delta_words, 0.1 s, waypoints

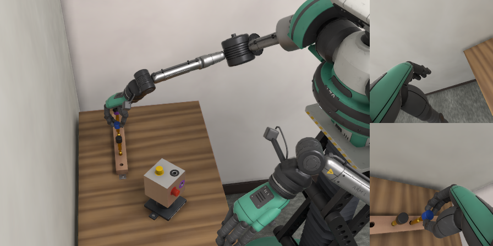R -226 1130 1259, -1 100 0, -94 -1 33, 14, tips 15 32 124, 24 62 126, 6 60 125, -10 41 58, -21 40 53. L 131 835 601, 0 100 1, 92 -1 40, 96, tips 15 12 123, 21 -106 124, 4 -106 125, -13 -107 122, -28 -104 102. Base. Camera 2076, 0 67 75, 100 -1 0

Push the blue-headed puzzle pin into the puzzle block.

R up 14 close 14t501516495i498491497m500493497r499501498l500501499 L right 1 near 1 B500500500
